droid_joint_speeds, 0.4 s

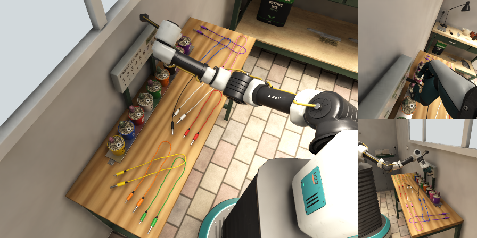R joints 38 40 66 -7 -90 96, 495 -663 222, 36 -13 -92, -36 -93 0, 11, tips 17 29 106, 17 66 108, 6 44 74, -10 40 65, -22 39 58. Torso joints 429. Base. Camera 363 194 1064, 4 -50 -86, -100 -6 -1

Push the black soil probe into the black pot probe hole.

[-0.80, 0.36, 0.86, 0.81, 0.32, -0.23, 0.89, 0.000, 0.000, 0.000, 0.000, 0.000, 0.000, 0.000, 0.000, 0.003, 0.000, 0.000, 0.000, 0.000, 0.001, 0.003, 0.000, 0.000, 0.000, 0.000]
